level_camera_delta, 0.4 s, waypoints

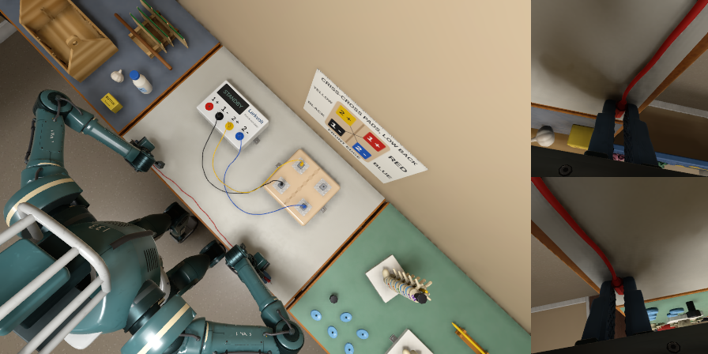R 6 1162 -218, 48 73 -48, 71 0 71, 11. L -525 1161 307, -48 73 48, -71 0 -71, 11. Base. Camera 1177, 0 99 15, 100 0 0

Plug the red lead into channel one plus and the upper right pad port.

R527411547541503488490 L537416514512496461489 B500500500
